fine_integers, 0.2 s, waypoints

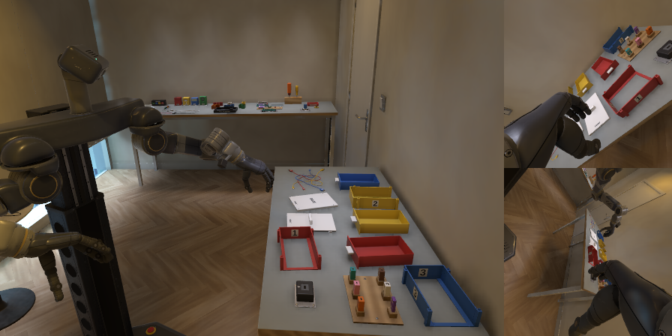R 360 -308 1091, 42 13 -90, -4 99 13, 96, tips 15 -12 123, 21 106 124, 4 106 125, -13 107 122, -28 104 102. L 457 345 1043, 5 20 -98, -93 -36 -12, 49, tips 15 -15 124, 21 -79 126, 4 -79 125, -12 -79 122, -27 -77 110. Base. Camera 1000 -657 1570, -46 81 -36, 88 48 -4
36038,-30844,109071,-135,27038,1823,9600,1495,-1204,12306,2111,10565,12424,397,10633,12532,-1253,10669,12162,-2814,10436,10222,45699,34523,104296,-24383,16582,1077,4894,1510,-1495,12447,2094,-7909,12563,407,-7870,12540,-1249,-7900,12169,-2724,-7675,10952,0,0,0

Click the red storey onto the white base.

36038,-30844,109071,-152,27007,1633,9600,1492,-1200,12307,2112,10562,12425,393,10631,12533,-1256,10666,12164,-2816,10434,10224,52571,30308,99296,-22422,17217,2400,3682,1514,-1920,12451,2094,-7128,12568,410,-7187,12538,-1249,-7122,12171,-2702,-7461,10964,-1,-1,0
